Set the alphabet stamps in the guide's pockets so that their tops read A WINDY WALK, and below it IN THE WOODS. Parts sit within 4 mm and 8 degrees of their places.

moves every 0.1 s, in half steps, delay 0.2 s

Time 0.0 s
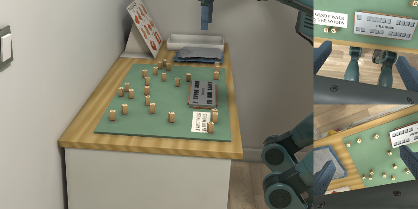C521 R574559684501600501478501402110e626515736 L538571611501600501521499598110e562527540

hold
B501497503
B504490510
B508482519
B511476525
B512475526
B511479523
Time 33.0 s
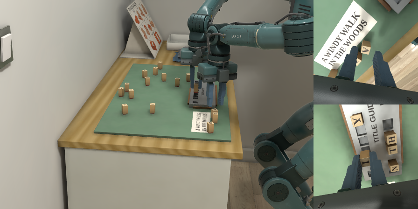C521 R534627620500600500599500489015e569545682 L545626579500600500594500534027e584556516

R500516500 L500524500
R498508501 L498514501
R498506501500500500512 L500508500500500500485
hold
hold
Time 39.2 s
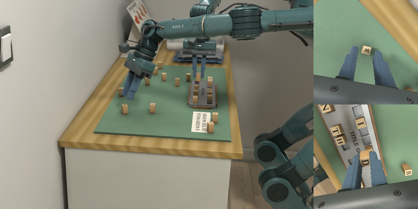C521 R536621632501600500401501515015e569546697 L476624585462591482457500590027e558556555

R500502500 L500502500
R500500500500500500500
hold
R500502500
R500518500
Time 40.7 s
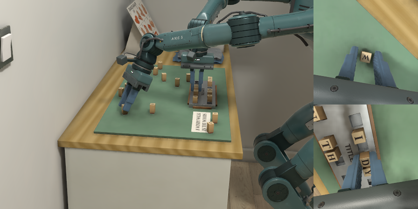C521 R535632630500600500401500512015e568554693 L474633585460590483460500592027e558562557

R498500501500500500512 L500500500500500500485
hold
hold
hold
hold
L500500500500500500496
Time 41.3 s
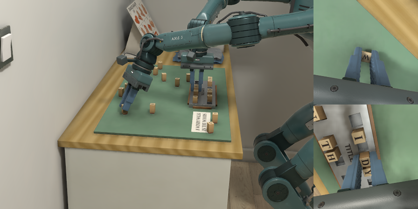C521 R535632630501600500401501511025e568554693 L474633585460590483460500592015e558562557

R502488499 L500488500
R502468499 L500468500
R497458508500512500500 L508454507500514500500
R490464525500534500500e503470525 L521450521500536500500e510466457
R482472545500560500500e504470531 L537454535500558500500e524466444
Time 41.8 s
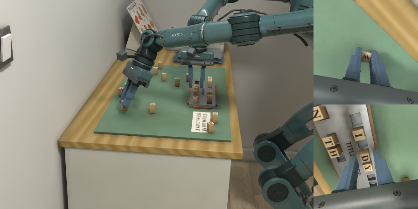C521 R535628631500600500401500513027e568552694 L474628585460590483461500592015e558561556

R476476561500580500500 L551458549500578500500e525474437
R474484569499592498500 L559470556499592498500e528488439
R471494572499598498500 L565486559499598498500e524500453
R469500573501602497500 L569498562502600499500e520508463
R469500573502602499500 L570502561502600499500e516512474
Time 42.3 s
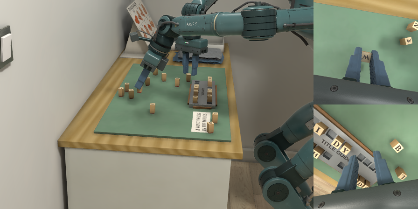C521 R529621646500600500431500573027e570545703 L487617597458590512528501596015e563553541

R468500576500602500500 L573502558500602500500e509516487
R470500575499602498500 L575502557499602498500e499520503
R470500575501602497500 L574502555499602498500e492520515
R469500573502602499500 L576500554500602500500e486516525
R469500573500600500500 L577500551500600500500e481510534
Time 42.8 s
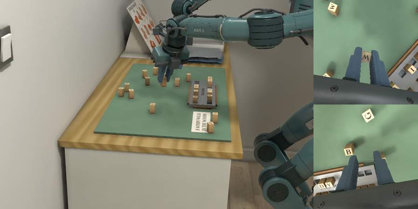C521 R521621666500600500522500597027e573543714 L508618613486590541595500532015e567557535

R470500575500602500500 L575500548500602500500e477512545
R470500575499602498500 L574498546500602500500e474508555
R470500575499602498500 L575502543500600500500e473504562
R470502575501602497500 L571502541500600500500e473504571
R470500575502602499500 L569500540500600500500e475500577
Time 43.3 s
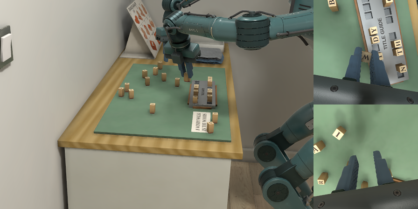C521 R513621687500600499593500537027e576542721 L529617626526590535581500441015e561560546

R472506570500596500500 L566506539500596500500
R475516563500586500500 L556516533500586500500
R480522550500568500500 L544522525500566500500
R485520534500546500500 L529518517500546500500
R491510518500526500500 L516510510500526500500
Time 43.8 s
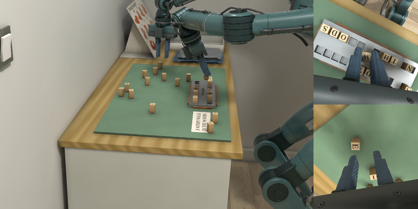C521 R506624708500600500584500446027e576547723 L547620637544590500501500400015e556562569

R496504506 L506506504
hold
R500500500500500500500 L500500500500500500500
hold
L497510499
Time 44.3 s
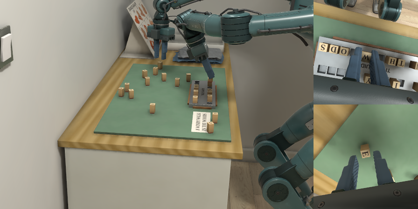C521 R505626710500600500577500437027e575549722 L550622638544590495489500401015e555563572

L497526499
R500510500 L497536499500502500500e501510506
R500524500500502500500 L498534501
R500532500 L498524501
R500528500 L500520500
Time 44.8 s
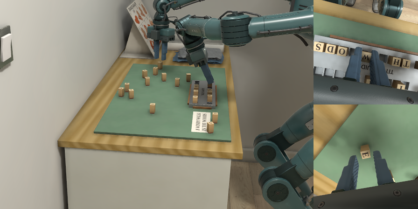C521 R505627710500600500577500436027e575549722 L549628638544590495488500401015e556565573

R500518500 L500514500
R500512500 L498510501
R500506500
hold
hold
